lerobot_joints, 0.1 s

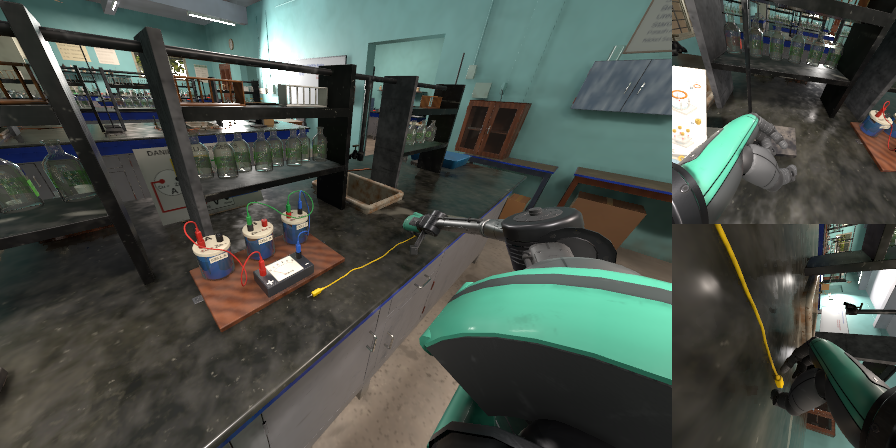R joints 76 84 -104 54 55 -11 1, 420 -830 18, -1 -72 -70, 100 -4 2, 16, tips 15 25 124, 15 69 126, 7 44 74, -10 40 66, -21 39 59. L joints -6 51 35 128 79 -74 48, 430 304 222, 18 -68 -71, -97 -26 1, 16, tips 15 -25 124, 15 -69 125, 6 -43 74, -10 -40 66, -21 -39 59. Torso joints 288. Base. Head -43 27. Camera 103 -62 488, 61 -61 -50, -68 -73 5
{"right_j1.pos": 76.4, "right_j2.pos": 83.9, "right_j3.pos": -104.3, "right_j4.pos": 54.1, "right_j5.pos": 54.8, "right_j6.pos": -11.5, "right_j7.pos": 0.7, "right_grip.pos": 17, "right_thumb_x.pos": 15.2, "right_thumb_y.pos": 24.8, "right_thumb_z.pos": 124.1, "right_index_x.pos": 15.0, "right_index_y.pos": 68.7, "right_index_z.pos": 125.5, "right_middle_x.pos": 6.6, "right_middle_y.pos": 43.7, "right_middle_z.pos": 73.9, "right_ring_x.pos": -10.2, "right_ring_y.pos": 40.4, "right_ring_z.pos": 65.9, "right_little_x.pos": -21.5, "right_little_y.pos": 39.2, "right_little_z.pos": 59.4, "left_j1.pos": -5.9, "left_j2.pos": 51.4, "left_j3.pos": 35.3, "left_j4.pos": 128.0, "left_j5.pos": 79.5, "left_j6.pos": -73.5, "left_j7.pos": 47.9, "left_grip.pos": 17, "left_thumb_x.pos": 14.9, "left_thumb_y.pos": -25.1, "left_thumb_z.pos": 124.1, "left_index_x.pos": 15.3, "left_index_y.pos": -68.6, "left_index_z.pos": 125.3, "left_middle_x.pos": 6.1, "left_middle_y.pos": -43.4, "left_middle_z.pos": 74.4, "left_ring_x.pos": -9.8, "left_ring_y.pos": -40.1, "left_ring_z.pos": 66.1, "left_little_x.pos": -21.3, "left_little_y.pos": -38.8, "left_little_z.pos": 59.3, "t1.pos": 288.3, "forward.pos": 0.0, "left.pos": 0.0, "turn_left.pos": 0.0, "pan.pos": -42.9, "tilt.pos": 26.9}

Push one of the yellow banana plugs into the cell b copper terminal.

{"right_j1.pos": 76.4, "right_j2.pos": 82.5, "right_j3.pos": -105.4, "right_j4.pos": 51.4, "right_j5.pos": 59.8, "right_j6.pos": -10.2, "right_j7.pos": -3.5, "right_grip.pos": 17, "right_thumb_x.pos": 15.1, "right_thumb_y.pos": 24.8, "right_thumb_z.pos": 124.2, "right_index_x.pos": 14.7, "right_index_y.pos": 68.5, "right_index_z.pos": 125.5, "right_middle_x.pos": 6.5, "right_middle_y.pos": 43.8, "right_middle_z.pos": 74.1, "right_ring_x.pos": -10.2, "right_ring_y.pos": 40.4, "right_ring_z.pos": 66.5, "right_little_x.pos": -20.8, "right_little_y.pos": 39.5, "right_little_z.pos": 58.6, "left_j1.pos": -5.9, "left_j2.pos": 51.4, "left_j3.pos": 35.3, "left_j4.pos": 128.0, "left_j5.pos": 79.5, "left_j6.pos": -73.5, "left_j7.pos": 47.9, "left_grip.pos": 17, "left_thumb_x.pos": 14.8, "left_thumb_y.pos": -25.1, "left_thumb_z.pos": 124.1, "left_index_x.pos": 15.1, "left_index_y.pos": -68.4, "left_index_z.pos": 125.2, "left_middle_x.pos": 5.8, "left_middle_y.pos": -43.7, "left_middle_z.pos": 74.0, "left_ring_x.pos": -9.8, "left_ring_y.pos": -40.1, "left_ring_z.pos": 65.9, "left_little_x.pos": -21.0, "left_little_y.pos": -38.8, "left_little_z.pos": 59.3, "t1.pos": 288.3, "forward.pos": 0.0, "left.pos": 0.0, "turn_left.pos": 0.0, "pan.pos": -42.8, "tilt.pos": 26.9}
